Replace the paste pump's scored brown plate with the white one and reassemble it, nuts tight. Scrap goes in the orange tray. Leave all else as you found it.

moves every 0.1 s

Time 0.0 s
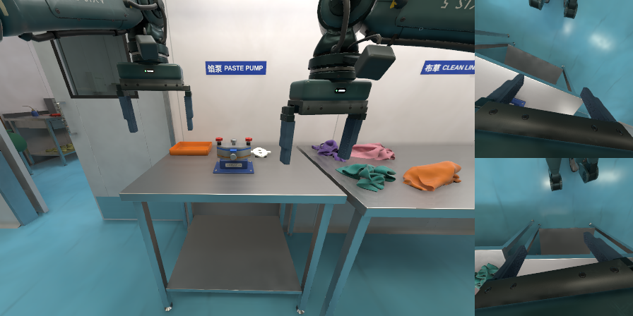C521 R533526319500600500402500480110e594492282 L454519342500600500402500481110e434489274 E489522

hold
R500498500 L500498500
R500493500e500492500 L500492500e500492500
R500485500e500484500 L500485500e499484500
R500478500e500479500 L500479500e500479500
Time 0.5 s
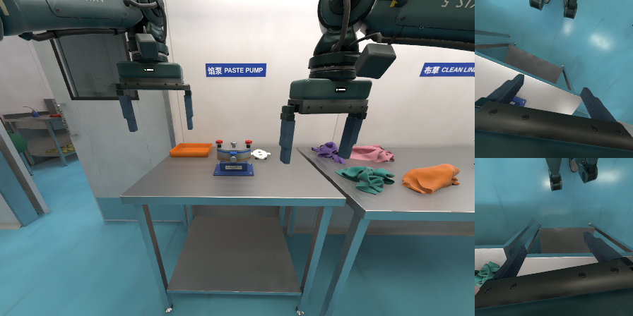C521 R533525319500600500402500480110e594493282 L454518342500600501402500481110e434490274 E489522

R500474500e499478500 L500475500e503480502
R500475500e499478500 L500474500e503480502
R500478500e500479500 L500477500e501479501
R500478500e500479500 L500479500e500479500
R500479500e500479500 L500480500e500479500
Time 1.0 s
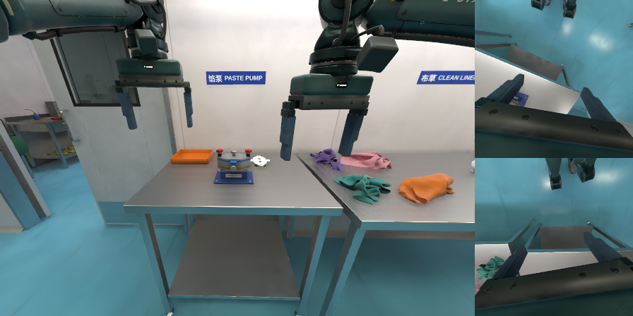C521 R533524319500600500402500480110e593492282 L454517342500600500402500481110e435489275 E489522

R500479500e500479500 L500479500e500479500
R500480500e500479500 L500480500e500479500
R500481500e500480500 L500480500e500479500
R500481500e500480500 L500480500e500479500
R500484500e501481500 L500483500e498479499
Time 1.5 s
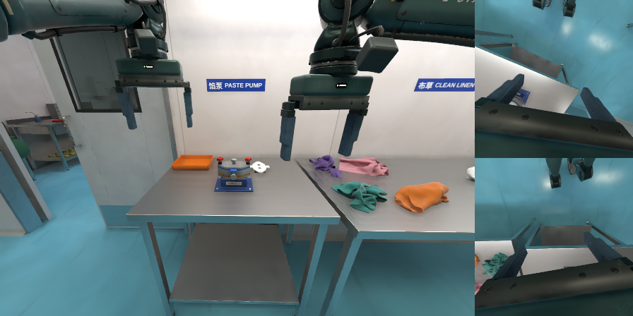C521 R533524319500600500402500480110e593493282 L454517342500600500402500481110e435490275 E489522

R500490500e502485500 L500490500e496482498
hold
hold
hold
hold
hold
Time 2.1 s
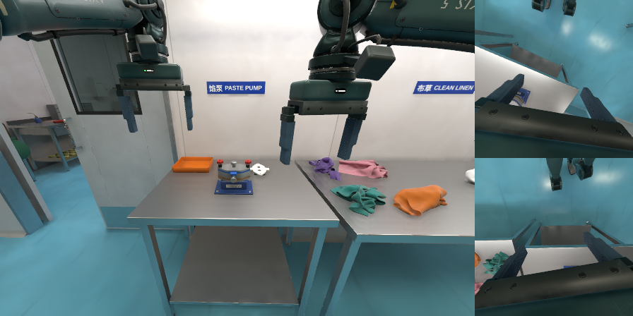C521 R533526319500600500402500480110e594492282 L454518342500600500402500481110e434489274 E489522

E503507
E514529
E528558
E538580
E539582
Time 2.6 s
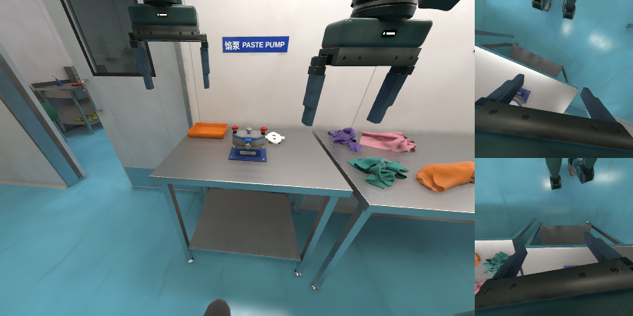C534 R543521316500600500400500491110e599487272 L467514348500600500400500492110e439484282 E496535

E529561
hold
hold
hold
hold
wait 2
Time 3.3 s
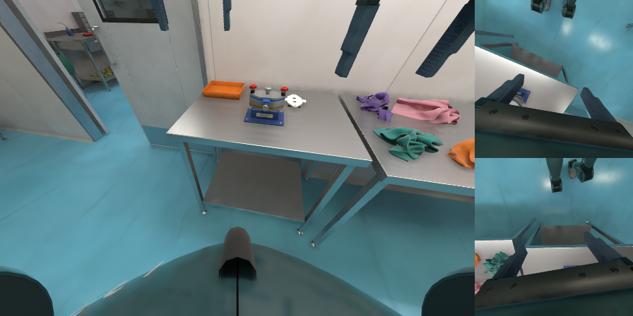C544 R549518314500600500400500499110e602484266 L476510352500600500400500500110e443481289 E500545

hold
B503498501
B510494503
B519489505
B529484508
L501501502 B537479510
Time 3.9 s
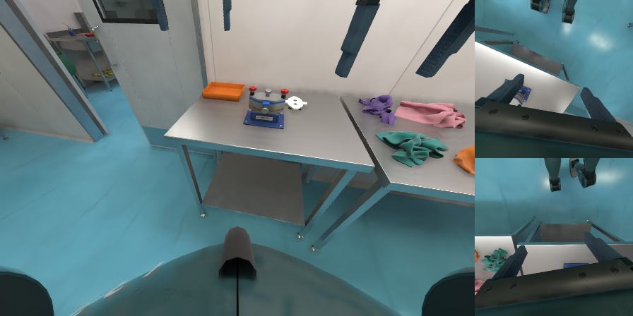C544 R549518314500600501400500499110e602484266 L476510352500600501400500500110e444481289 E500545

B544475512
B550472514
B555470515
B557468516
B558467516
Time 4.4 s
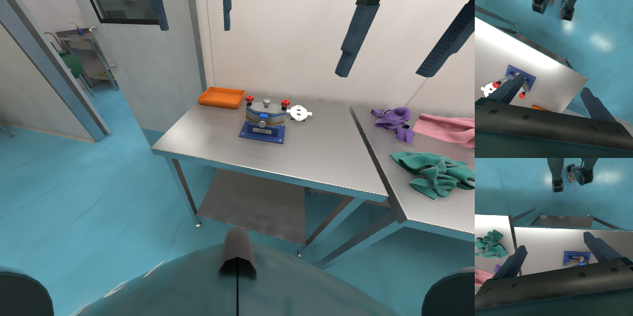C544 R549518314500600500400500499110e602484266 L476510352500600501400500500110e444481289 E500545

B558467516
B558468516
B555469515
B550472514
B545475513
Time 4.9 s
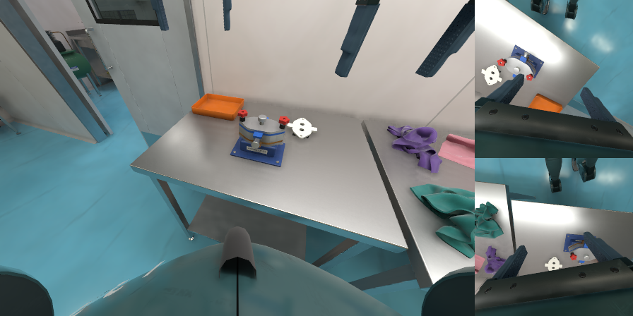C544 R549518314500600500400500499110e602484265 L476511352500600500400500500110e443481288 E500545

B538479511
B530483508
B521488506
B512493503
hold
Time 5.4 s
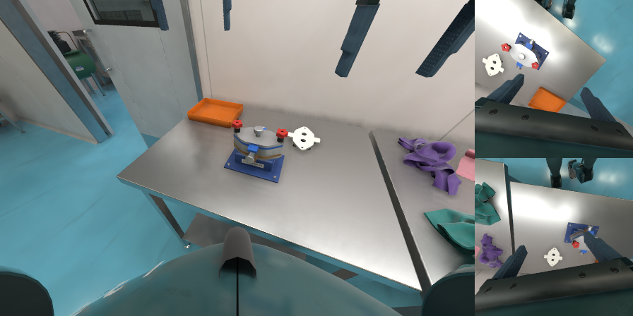C544 R549518314500600500400500499110e602484265 L476511352500600500400500500110e443481288 E500545

hold
hold
hold
hold
R502504501500505500460 L504509502500500500460
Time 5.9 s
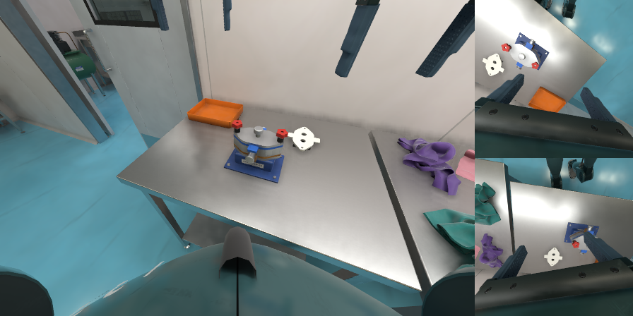C544 R549518314500600500400500499110e602484266 L476510352500600500400500500110e444481289 E500545

R504507501500511500460 L508520505500501500460e494507507
R506512503500516500460e507508502 L513533508500501500460e492513514
R508517505500518500460e510511504 L516542511500501500460e496515515
R511522506500519500460 L519547512500501500460
R513525506500519500463e512513502 L520548512500501500462e503519517
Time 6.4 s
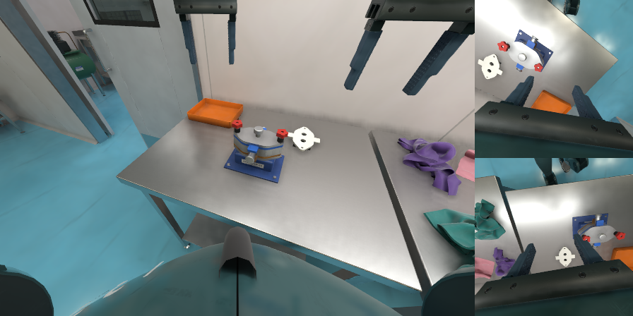C544 R553525316500600500404500527070e606488266 L483528356500600500400500502070e442487295 E500545

R513526506500519500500e513517504 L520548512e505522518
R513527507500518500500 L519548513500501500500e509522516
R513527507500518500500 L519548512e513523514
R513527507500519500500e510515502 L519547511e513526515
R514527507500519500500e512519504 L514540509500501500500e508525514
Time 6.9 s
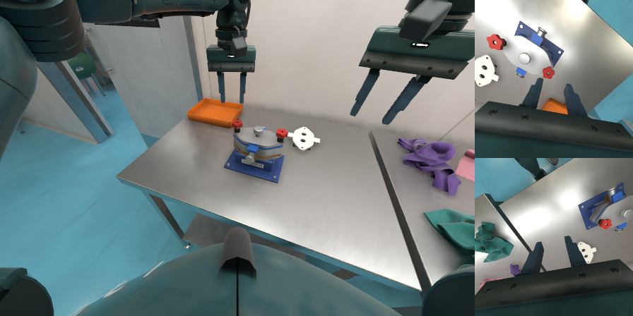C544 R560540320500600500419500559042e612496268 L494554362500600500400500503041e447500304 E500545

R513526507500518500500 L509531507
R512525505500518500500 L505519503
R511522505500519500500 L502509501
R509517504500519500500e507513501 L500503500
R506513504500518500500e505511502
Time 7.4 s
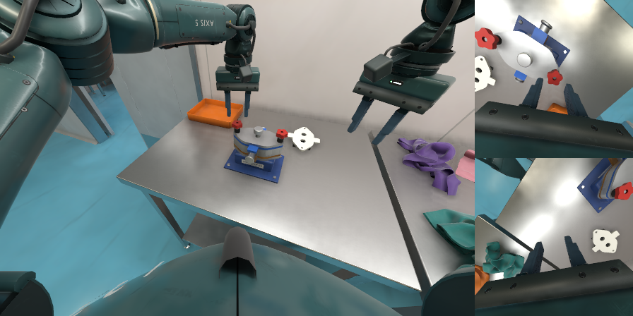C544 R566552323499600500444500583042e617504268 L496564364500600500400500504041e449506307 E500545

R505509503500514499500
R503506501500510499500
R501503500500505500500
hold
hold
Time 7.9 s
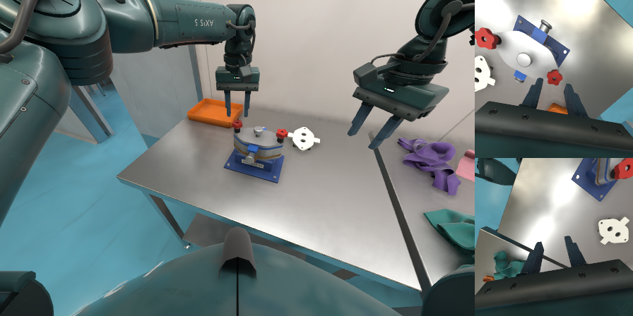C544 R567555324500600500458500591042e617505269 L496564364500600500400500504041e448506306 E500545

hold
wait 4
L500513498500501500500
L499524497
L499525498500501500500
L500517500
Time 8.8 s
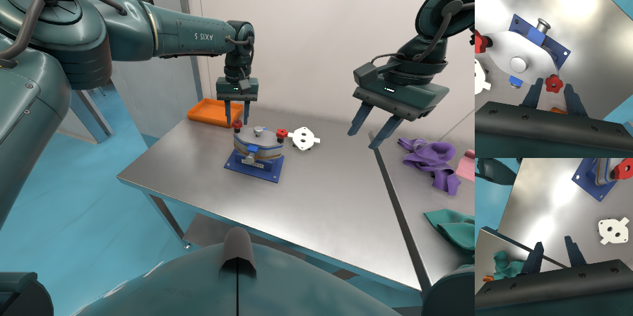C544 R567555324500600500458500591042e617505269 L496572363500600500400500505041e447508307 E500545

L500509500
L500503500
hold
L500500500500500500460
L500500500500500500460
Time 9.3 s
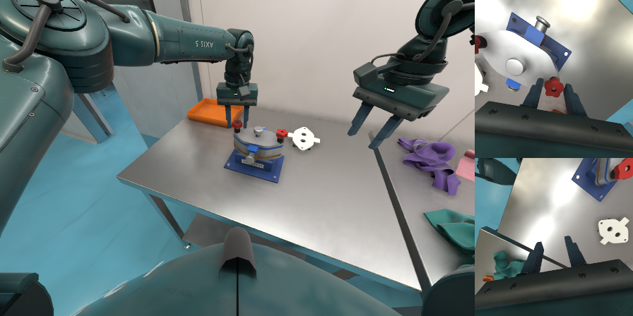C544 R567555324500600500458500591042e617505269 L496574363500600500400500505035e446509308 E500545

L500500500500500500464
hold
R500500499500501500500 L500500500500496500500
R500500499500506500500 L500500500500478500500
R500500500500511500500 L500500500500458500500
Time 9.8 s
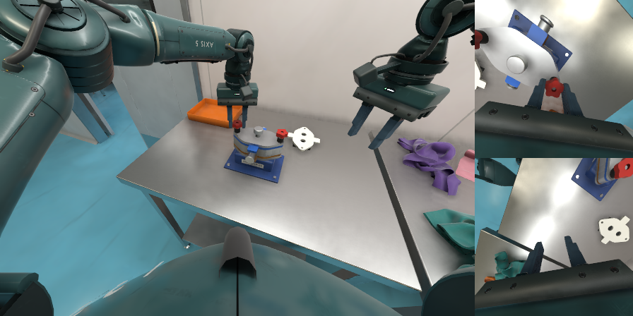C544 R567555324500600500462500592042e617505268 L496574363500600500400500492031e447508308 E500545

R500500500500515500500 L500500500500448500500
R500500500500518500500 L500500500500445500500e501498499
R500500500501519500500e502505501 L500500500500445500500e499501501
R500500500501519500500 L500500500500445501500
R500500499500518500500 L500500500500446501500e500501500
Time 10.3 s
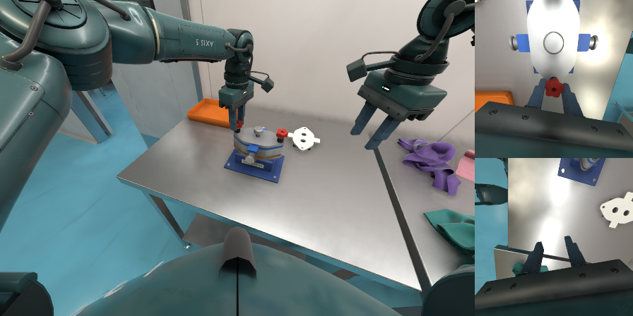C544 R567555324500600500493500600042e618506269 L496574363500600500452500412031e447507307 E500545

R500500500500518500500 L500500500500446501500
R500500500500519500500 L500500500500446501500e501500500
R500500500500519500500 L500500501500445501500
R500500500500518500500 L500500501500445501500e503500500
R500500500500518500500 L500500501500445501500e501503502
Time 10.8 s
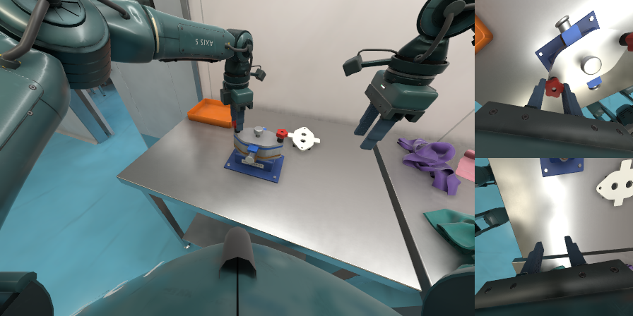C544 R567555323500600500527500596042e618505268 L496574363501600500549499413031e447507307 E500545

R500500500500519500500e501503501 L500500501500445501500
R500501500500519500500 L500500501500446501500e502501500
R501501500500519500500 L500500501500445501500
R500500500500518500500 L500500501500445501500e500502501
R500500500500514500500 L500500501499446501500
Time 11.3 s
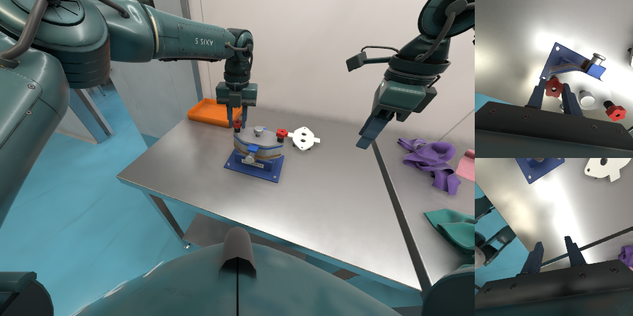C544 R567555323500600500559500581042e618505268 L496574363501600500600499495031e447507308 E500545

R500501500500509500500 L500500501499446501500e503502501
R500500500500505500500 L500500501500446501500
L500500501500445501500e503500500
R500500501 L500500501500445501500e500502501
L500500501499445502500
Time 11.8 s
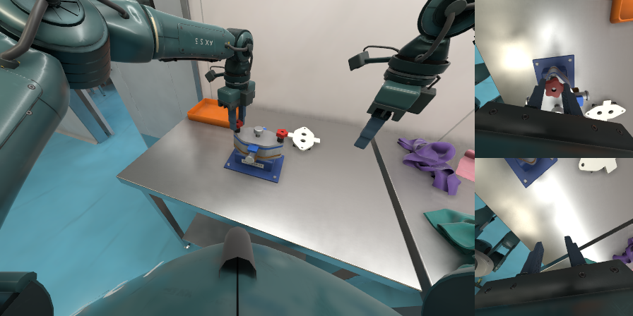C544 R567555323500600500566500575042e618505268 L496574363501600500557499582031e447507307 E500545

L499500501499446501500e502502501
L500500501499446501500
L500500501499445501500
L500500501499449501500
L500500500499467501500
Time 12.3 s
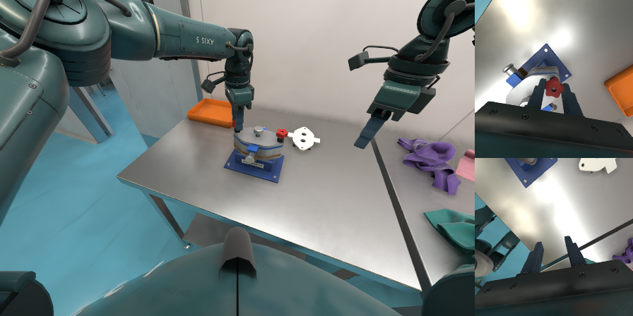C544 R567555323500600500566500575042e617505268 L496574363501600500464500593031e448506307 E500545

hold
hold
hold
R500500500500505500500 L500499500499500501511
R500500500500511500500 L500498500499504501500
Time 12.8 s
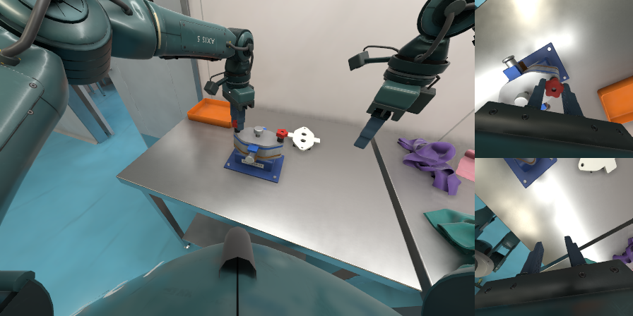C544 R567555323500600500568500573042e618505268 L496574363500600500454500589033e449505306 E500545

R500500500500516500500 L500499500500522500500
R500500500500518500500 L499500500500542500500
R500500500500519500500e502504502 L499500500499552500500
R500500500500519500500 L500500500499554500500
R501501500500519500500 L500500500500554499500
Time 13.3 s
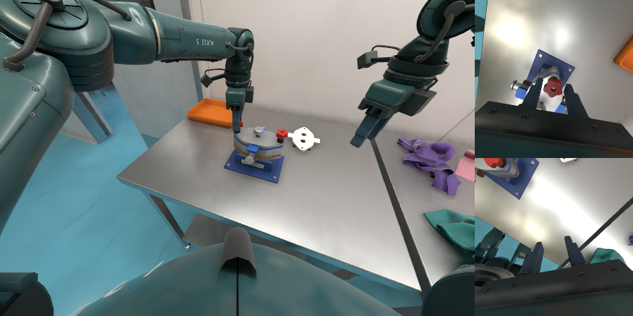C544 R567555323500600500588500548042e618506268 L496574363500600499523501597042e447508308 E500545

R500500500500519500500 L499501500500554499500
R500500500500518500500 L500500500500554500500
R500500500500518500500 L501500500500553500500
R500500500500519500500 L500500500500553500500
R500500500500519500500 L499500500500554500500
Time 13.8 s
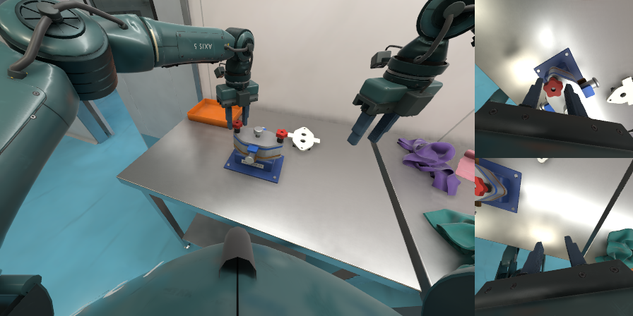C544 R567556323500600500599500514042e618505268 L496574363500600500594500533042e444512309 E500545

R500500500500518500500 L500500500499554500500
R500500500500519500500e501505502 L500500500499554500500
R500500500500519500500 L500500500500554499500
R500500500500518500500 L500500500500554499500
R500499500500514500500 L500500500500553499500
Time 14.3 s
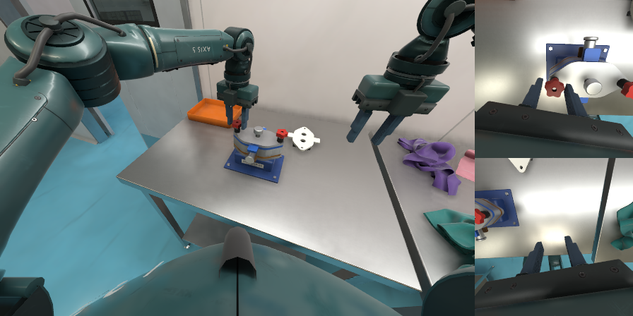C544 R567555323500600500598500480042e618506268 L496573363500600500579500438042e443515311 E500545

R500500500500510500500 L500501500500554500500e500503502
R500501500500505500500 L500501500499554500500
L500500500499554500500
R500500500 L500500500500554499500
L500500501500554499500
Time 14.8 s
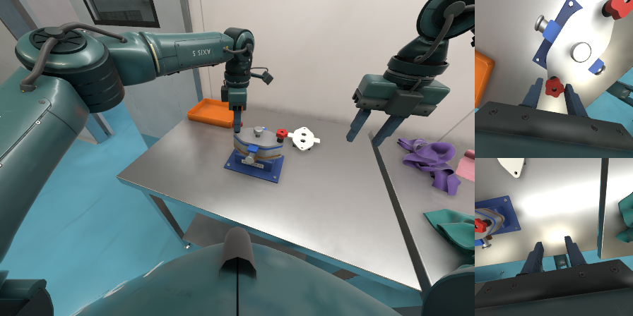C544 R567555323500600500596500471042e618506268 L496573363500600500491500400042e442518311 E500545

L500500500500553500500
L500500500500550500460
L500500500500532500460
L500501500500508500463
L500501500500479500500
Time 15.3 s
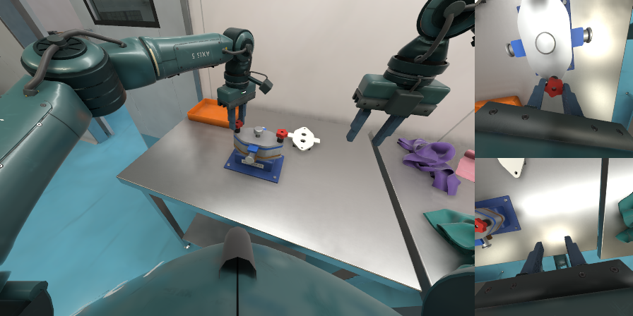C544 R567555323500600500596500471042e618506268 L496573363500600500432500427031e441519312 E500545

L500501500500458500500e501494498
L500501500500448500500
L500501500500446500500
L501501500500446501500
L501501501500446501500
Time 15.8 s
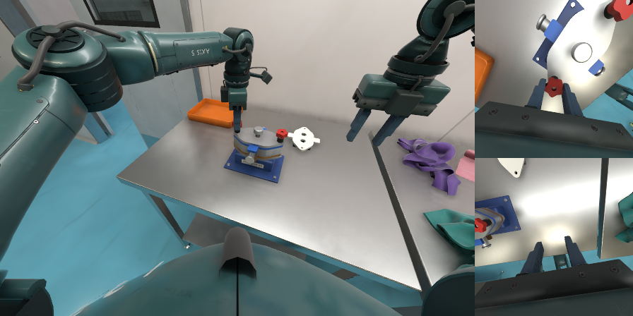C544 R567555323500600500596500471042e618506268 L496573363500600500514500401031e442517311 E500545

L501501501500446501500
L500501501501446501500
L500501501501446501500
L500501502501446501500e504492497
L500501502501446501500
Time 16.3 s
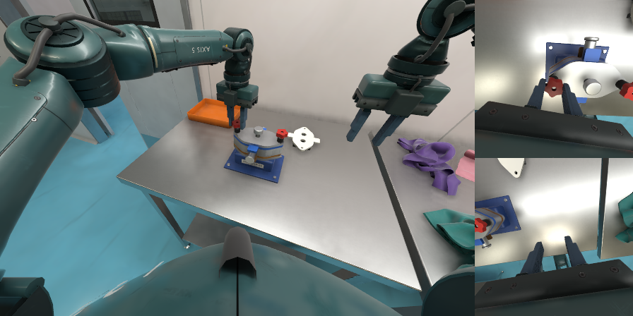C544 R567555323500600500596500471042e618506269 L496573363501600499591499458031e443514311 E500545

L500501502500446502500
L500501502500446502500
L500501502501446502500
L499501502500446502500
L499501502500446502500
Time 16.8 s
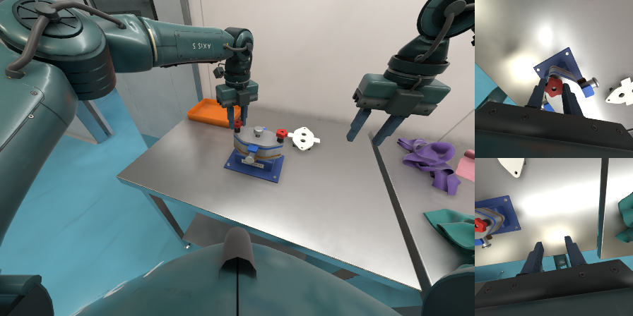C544 R567555323500600500596500471042e618506269 L496573363501600499589499545031e444511309 E500545

L499501502500446502500
L499501501500446502500e508492496
L499501501500446502500
L499501501499446501500
L499501501499446501500
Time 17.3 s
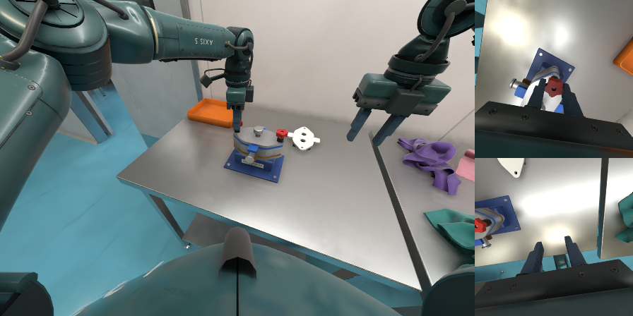C544 R567555323500600500596500471042e618506268 L496573363501600500501500600031e447507308 E500545

L499501501499449501500
L499501500499468501500
hold
L499501500
hold
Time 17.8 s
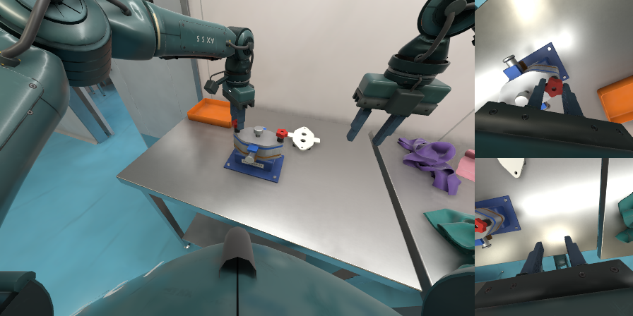C544 R567555323500600500596500471042e618506268 L496573363500600500454500589031e448506307 E500545

R500500500500501500500 L499501500500500500511
R500500500500506500500 L499500500
R500500500500511500500 L500499500499504500500
R500500500500515500500 L501499500499522500500
R500500500500517500500 L500500500500542500500
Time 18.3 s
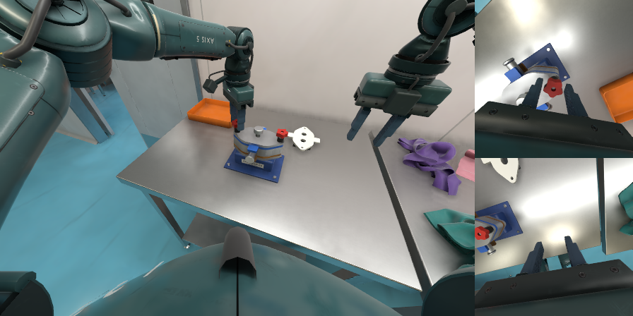C544 R567555323500600500590500457042e618506268 L496573363500600499466501594042e448507307 E500545

R500500500500518500500 L500499500500553500500
R500500500500518500500 L500500500500554500500
R500500500500518500500e501502502 L500500500500554500500
R500500500500518500500 L499500500500554499500
R500501500500518500500 L500500500499554499500
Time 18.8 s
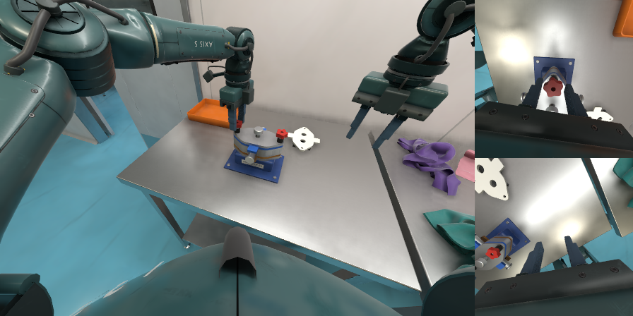C544 R567556323500600500571500430042e618506268 L496573363500600500560500580042e445510309 E500545

R500500500500518500500 L500501500499554500500
R500500500500519500500 L500500500500554500500
R500500500500519500500 L500500500500554499500
R500500500500518500500 L500500500500554499500e498503501
R500500500500518500500 L500500500500555500500
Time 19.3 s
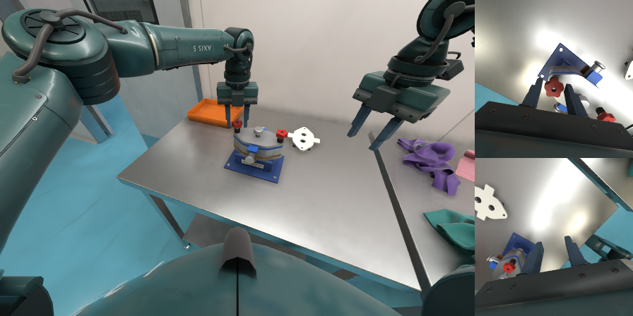C544 R567555323500600500543500410042e618506268 L496573363500600499600500493042e444513310 E500545

R500500500500518500500 L500500500500555500500
R500500500500517500500e501503502 L500500500500554499500
R500500500500514500500 L499500500500554499500
R500500500500510500500 L500500500500554500500
R500500500500505500500 L500501500499554500500
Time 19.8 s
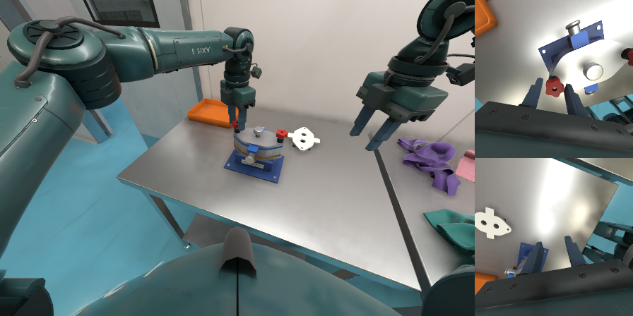C544 R567556323500600500516500401042e618506268 L496573363500600500547500412042e442516311 E500545

L500500500499554500500
L500500500500554499500
L500500500500555499500
L500500500500554500500
L500500500500550500460
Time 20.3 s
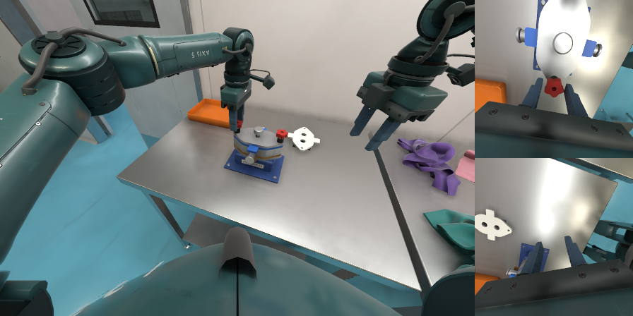C544 R567556323500600500515500401042e618506268 L496573363500600500451500413042e441519312 E500545

L500501500500532500460
L500502500499508500462
L500501500500480500500e502496499
L500501500500458500500
L500501500500447501500
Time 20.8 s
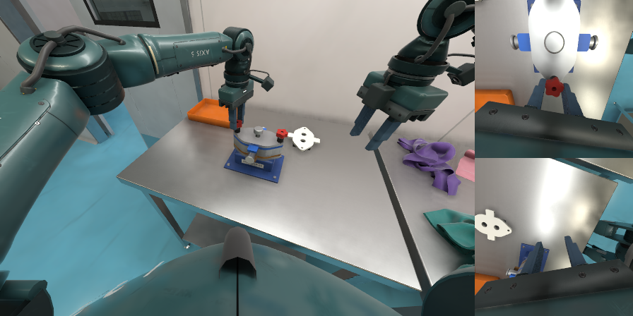C544 R567555323500600500515500401042e618506268 L496573363500600500453500412031e441518312 E500545

L500501500500445501500
L500501500500445501500
L500501501500445501500
L501501501500446501500
L501501501500446501500e504493497
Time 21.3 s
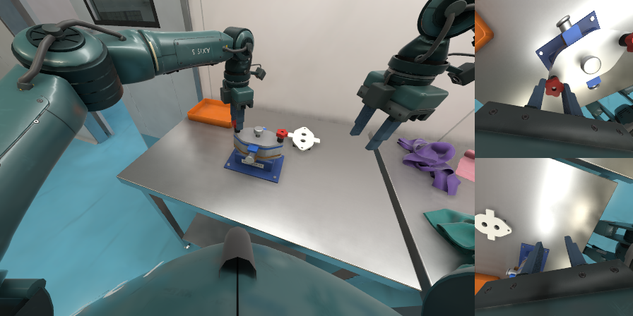C544 R567555323500600500515500401042e618506268 L496573363500600499550499413031e442517311 E500545

L500501501501445501500
L500501501501446501500
L500501502500446501500
L500501502500445501500
L500501502500445502500
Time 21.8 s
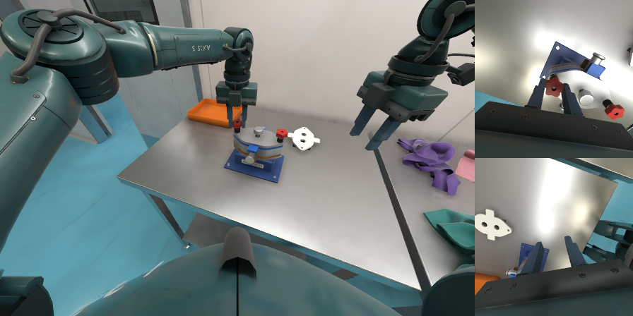C544 R567555323500600500515500401042e618506269 L496573363501600499600499496031e443513310 E500545

L500501502500446502500
L500501502500446502500
L499501502500446502500e507492496
L499501502500445502500
L499501501500445502500
